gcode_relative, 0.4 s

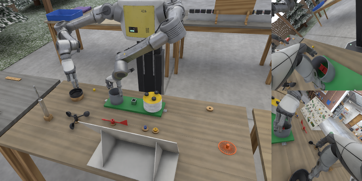R 557 -311 178, 0 0 -100, 79 61 0, 102, tips 9 -8 134, 26 110 135, 7 110 136, -11 44 71. L 496 -63 105, -1 0 -100, 45 89 0, 104, tips 9 10 133, 26 -112 135, 7 -112 135, -11 -45 67. Base. Camera 1404 446 847, -75 -30 -59, -33 94 -7

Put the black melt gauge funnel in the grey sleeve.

T1 G91 G1 X-28.6 Y-39.0 Z-60.2 A0.0 B0.3 C3.0 S103.7
T1 M100 (index) 0.1 1.7 0.0
T2 G91 G1 X18.6 Y41.2 Z39.3 A0.1 B-0.1 C7.7 S103.7
T2 M100 (ring) 0.0 1.4 2.2
